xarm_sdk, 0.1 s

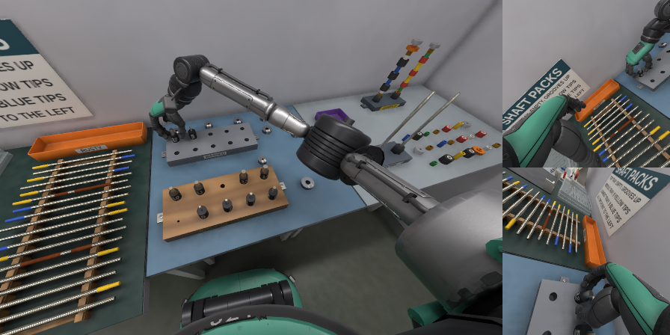R 586 137 51, 0 0 -100, 31 95 0, 32, tips 15 23 124, 24 70 125, 7 71 125, -10 40 66, -22 39 60. L 408 386 247, 0 0 -100, -100 0 0, 96, tips 15 12 123, 21 -106 124, 4 -106 125, -13 -107 122, -28 -104 102. Camera 165 -15 421, 57 -14 -81, -18 -98 4
right.set_servo_cartesian([586.2, 137.1, 51.1, 179.9, -0.1, 161.7])
right.set_gripper_position(286)
right.move_thumb(14.8, 23.3, 124.0)
right.move_index(23.8, 70.2, 125.1)
right.move_middle(6.7, 71.0, 125.4)
right.move_ring(-9.9, 40.4, 65.8)
right.move_little(-21.6, 38.7, 59.6)
left.set_servo_cartesian([408.0, 385.8, 246.7, -180.0, -0.1, -90.0])
left.set_gripper_position(850)
left.move_thumb(15.1, 12.0, 123.1)
left.move_index(21.1, -105.7, 124.2)
left.move_middle(4.0, -106.2, 125.3)
left.move_ring(-12.6, -106.9, 121.5)
left.move_little(-28.1, -104.4, 102.2)

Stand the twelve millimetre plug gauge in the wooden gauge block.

right.set_servo_cartesian([586.4, 137.7, 50.4, 179.9, -0.1, 161.7])
right.set_gripper_position(226)
right.move_thumb(14.8, 27.8, 124.0)
right.move_index(23.8, 65.7, 125.1)
right.move_middle(6.7, 65.0, 125.4)
right.move_little(-21.3, 38.6, 59.6)
left.set_servo_cartesian([408.1, 385.7, 246.6, -180.0, -0.1, -90.0])
